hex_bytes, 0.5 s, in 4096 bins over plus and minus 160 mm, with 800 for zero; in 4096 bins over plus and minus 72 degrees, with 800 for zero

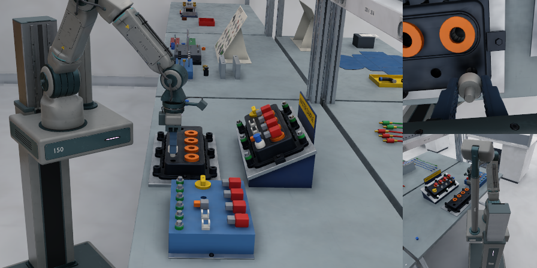R -66 674 1631, 0 100 0, 3 0 -100, 28. Base. Camera 780, 1 36 93, 100 -3 0

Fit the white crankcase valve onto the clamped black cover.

8138218ED800800800D8C800800800
